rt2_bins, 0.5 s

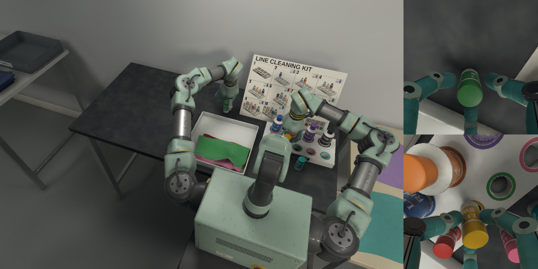R 519 -71 77, 8 0 -100, -97 -24 -7, 28, tips 0 -21 146, 19 10 147, -21 11 147. L 659 244 57, 13 5 -99, 85 -52 8, 41, tips 0 29 146, 25 -15 146, -25 -14 146. Base. Camera -291 33 946, 61 22 -76, 35 -94 0

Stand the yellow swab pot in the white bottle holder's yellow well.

0 129 128 129 127 130 128 240 128 139 122 114 120 119 142 120 118 128 128 128 128 128 128 180 128 128 128 128 128 128 128 128 128 128 128 128
